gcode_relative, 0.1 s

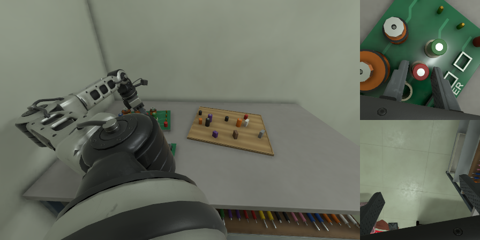R 353 -196 374, 0 0 -100, 0 100 0, 110. L 89 700 49, 40 7 -91, 16 -99 0, 34. Base. Head 72 33. Camera 68 85 407, 26 79 -55, 95 -31 0

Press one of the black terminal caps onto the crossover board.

T2 G91 G1 X0.5 Y-0.1 Z6.9
